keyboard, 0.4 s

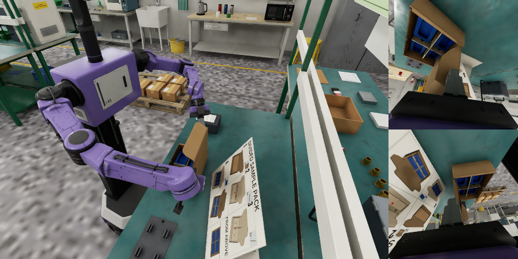R -5 626 468, 13 77 63, -98 -1 21, 0. L 38 636 767, 15 77 -63, 97 0 23, 0. Base. Camera 820, 0 63 77, 100 0 0

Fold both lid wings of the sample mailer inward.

R> a26 f5 w12 e11 L> a3 f1 w1
